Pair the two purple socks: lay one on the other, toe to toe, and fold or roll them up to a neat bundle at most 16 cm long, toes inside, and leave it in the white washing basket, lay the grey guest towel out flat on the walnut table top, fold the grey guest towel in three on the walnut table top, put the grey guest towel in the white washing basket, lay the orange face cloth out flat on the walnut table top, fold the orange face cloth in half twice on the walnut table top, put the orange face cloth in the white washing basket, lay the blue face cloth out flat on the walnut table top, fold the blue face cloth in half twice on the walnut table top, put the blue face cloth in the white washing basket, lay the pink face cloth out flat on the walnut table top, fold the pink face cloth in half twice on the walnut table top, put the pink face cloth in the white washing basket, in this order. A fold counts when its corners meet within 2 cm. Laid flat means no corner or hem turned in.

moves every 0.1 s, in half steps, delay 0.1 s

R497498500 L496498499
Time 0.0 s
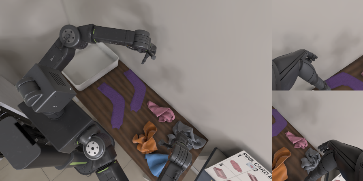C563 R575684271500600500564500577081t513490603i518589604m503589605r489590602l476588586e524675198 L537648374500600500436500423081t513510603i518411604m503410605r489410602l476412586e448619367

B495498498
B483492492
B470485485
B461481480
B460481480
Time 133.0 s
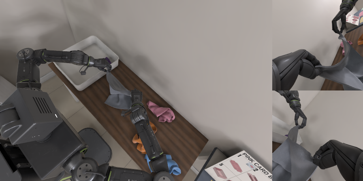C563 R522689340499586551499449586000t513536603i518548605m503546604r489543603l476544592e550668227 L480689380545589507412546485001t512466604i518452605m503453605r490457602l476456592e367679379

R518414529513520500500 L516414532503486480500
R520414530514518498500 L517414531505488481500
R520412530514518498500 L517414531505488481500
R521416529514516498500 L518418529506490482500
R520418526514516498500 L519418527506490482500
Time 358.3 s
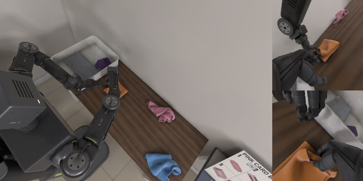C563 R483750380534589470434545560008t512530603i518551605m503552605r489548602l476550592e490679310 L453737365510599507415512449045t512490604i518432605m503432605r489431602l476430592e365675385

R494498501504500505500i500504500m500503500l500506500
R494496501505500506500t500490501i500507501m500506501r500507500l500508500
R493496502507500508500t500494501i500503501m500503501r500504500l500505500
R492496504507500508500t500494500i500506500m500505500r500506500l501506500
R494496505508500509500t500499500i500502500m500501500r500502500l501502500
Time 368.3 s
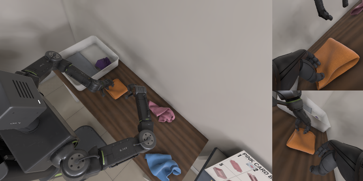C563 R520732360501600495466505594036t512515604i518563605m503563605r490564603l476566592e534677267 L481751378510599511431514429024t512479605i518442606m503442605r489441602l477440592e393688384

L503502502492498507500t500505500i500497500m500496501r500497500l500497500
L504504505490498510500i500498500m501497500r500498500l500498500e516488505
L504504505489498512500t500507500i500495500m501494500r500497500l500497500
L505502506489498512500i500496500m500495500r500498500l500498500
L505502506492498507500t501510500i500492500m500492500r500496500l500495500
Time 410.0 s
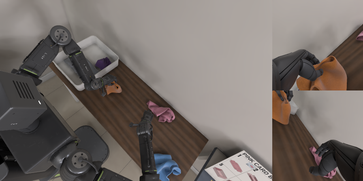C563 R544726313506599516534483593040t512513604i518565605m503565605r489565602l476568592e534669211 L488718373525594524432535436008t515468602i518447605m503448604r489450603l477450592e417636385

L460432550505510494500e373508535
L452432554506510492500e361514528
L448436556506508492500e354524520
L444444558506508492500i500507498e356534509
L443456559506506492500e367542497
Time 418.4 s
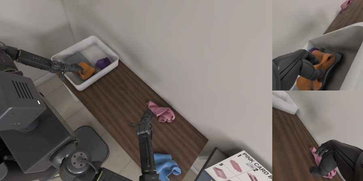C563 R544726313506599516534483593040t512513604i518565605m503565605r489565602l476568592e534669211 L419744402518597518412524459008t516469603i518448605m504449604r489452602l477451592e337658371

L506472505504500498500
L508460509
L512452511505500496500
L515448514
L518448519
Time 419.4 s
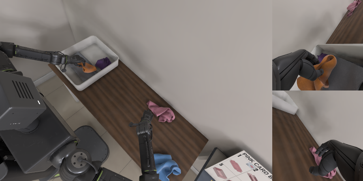C563 R544726313506599516534483593040t512513604i518565605m503565605r489565602l476568592e534669211 L427724411518596522413526459008t516469603i518448605m504449604r489452602l477451592e336654370

L519440522497500508500
L514440518494500511500
L504442505492502514500
L492448491488502516500
L478460479484502518500
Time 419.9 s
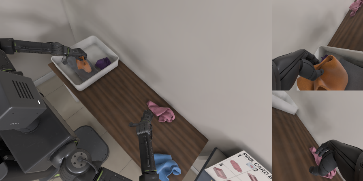C563 R544726313506599516534483593040t512513604i518565605m503565605r489565602l476568592e534669211 L429713413510598518411517458008t516469603i518448605m504449604r489452602l477451592e336653371

L469476471483502520500
L467492467483500520500
L470504470484500518500r501501500
L475510476488500513500
L482512484493500510500
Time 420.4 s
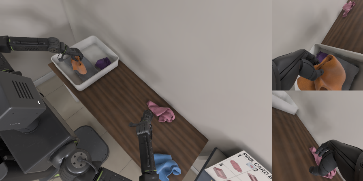C563 R544726313506599516534483593040t512513604i518565605m503565605r489565602l476568592e534669211 L422711407497600506409499458008t516469603i518449605m504449604r490452602l477451592e334651369

L490508490496500505500r500501500
hold
L498500496
hold
hold
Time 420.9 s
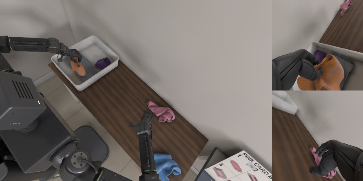C563 R544725313506599516534483593040t512513604i518565605m503565605r489565602l476568592e534669211 L421712406495600504410497458008t516469603i518449605m504449604r490452602l477451592e334651368

hold
hold
hold
hold
hold
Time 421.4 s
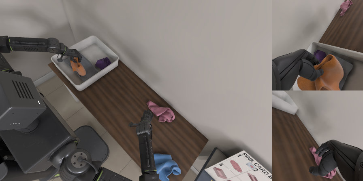C563 R544726313506599516534483593040t512513604i518565605m503565605r489565602l476568592e534669211 L421712406495600504410497458008t516469603i518449605m504449604r490452602l477451592e334651368

hold
hold
hold
hold
hold
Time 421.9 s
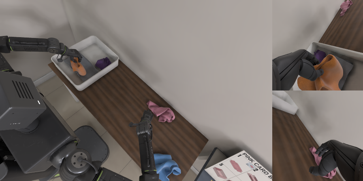C563 R544725313506599516534483593040t512513604i518565605m503565605r489565602l476568592e534669211 L421712406495600504410497458008t516469603i518449605m504449604r490452602l477451592e334651368

hold
hold
hold
hold
hold
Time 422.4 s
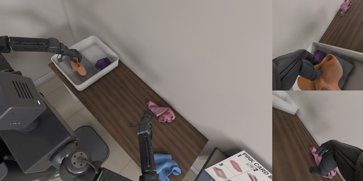C563 R544726313506599516534483593040t512513604i518565605m503565605r489565602l476568592e534669211 L421712406495600504410497458008t516469603i518449605m504449604r490452602l477451592e334651368

hold
hold
hold
hold
hold
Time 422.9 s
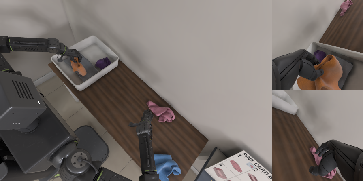C563 R544726313506599516534483593040t512513604i518565605m503565605r489565602l476568592e534669211 L421712406495600504410497458008t516469603i518449605m504449604r490452602l477451592e334651368

hold
hold
hold
hold
hold
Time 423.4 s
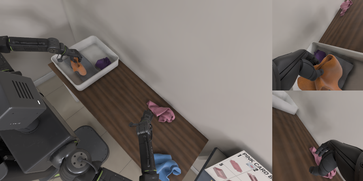C563 R544726313506599516534483593040t512513604i518565605m503565605r489565602l476568592e534669211 L421712406495600504410497458008t516469603i518449605m504449604r490452602l477451592e334651368

hold
hold
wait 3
L496498492499500502500
L492500487496500502500
L487504478494500505500
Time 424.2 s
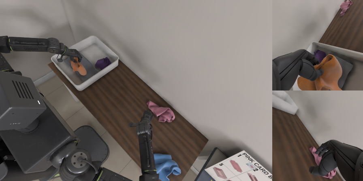C563 R544726313506599516534483593040t512513604i518565605m503565605r489565602l476568592e534669211 L420712405494600503410496458008t516469603i518449605m504449604r490452602l477451592e334650368

L483508472491500506500
L485514476488500509500
L491520486490500510500
L499524494489500512500
L504524501492500511500
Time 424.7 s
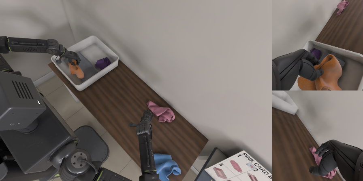C563 R544725313506599516534483593040t512513604i518565605m503565605r489565602l476568592e534669211 L418716401488599496410487458008t516469603i518449605m504449604r490452602l477451592e334651369

L516520509492500511500
L524514521494500511500
L533512530497500510500
L535512534497500510500
L536516532497500508500e549528537
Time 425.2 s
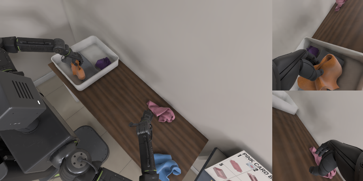C563 R544725313506599516534483593040t512513604i518565605m503565605r489565602l476568592e534669211 L422720405481598491411478459008t515469603i518449604m504449604r490452602l477451592e342657376

L534520531497500508500
L531524529498500509500
L529530527498500509500
L528532526498500509500
L526534525498500506500
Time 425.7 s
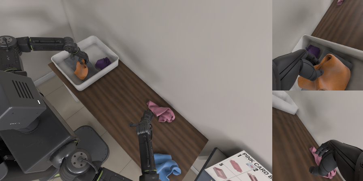C563 R544726313506599516534483593040t512513604i518565605m503565605r489565602l476568592e534669211 L429725412474596488413471460008t515469603i518449604m504449604r490452602l477451592e353663382

L523536523497500508500
L522538521497500508500
L521540518497500508500
L520540517500500507500
L518540516500500507500
